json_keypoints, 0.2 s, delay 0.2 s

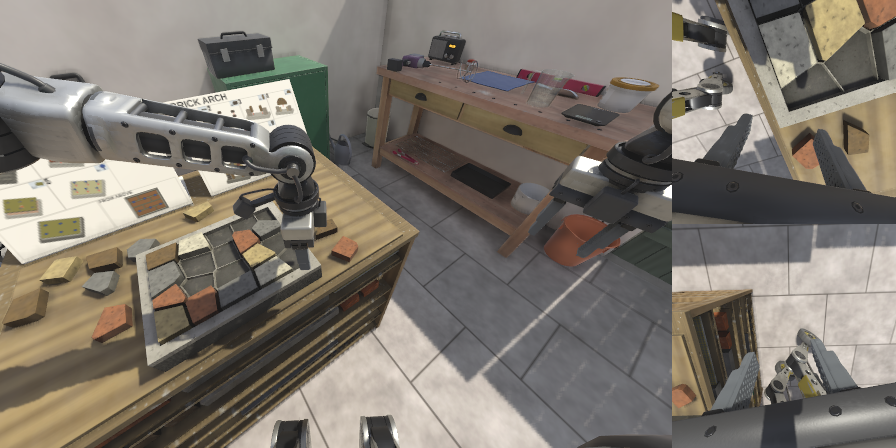R 343 -385 208, 0 0 -100, -72 -70 0, 58. L 396 48 130, 0 0 -100, 100 0 0, 68. Base. Head -2 47. Camera 120 -3 496, 68 -3 -73, -4 -100 0
{"right": {"points": [343.1, -384.8, 328.1, 370.7, -357.9, 208.0, 314.8, -412.5, 208.3]}, "left": {"points": [396.2, 47.7, 250.4, 440.1, 47.9, 130.3, 351.9, 47.4, 130.4]}, "base": [0.0, 0.0, 0.000], "head": [-0.038, 0.821]}

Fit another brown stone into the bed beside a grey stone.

{"right": {"points": [343.3, -384.2, 328.1, 370.8, -357.4, 207.9, 314.8, -412.1, 208.4]}, "left": {"points": [396.0, 48.3, 249.9, 440.0, 48.4, 129.9, 351.8, 48.0, 129.9]}, "base": [0.0, 0.0, -0.202]}
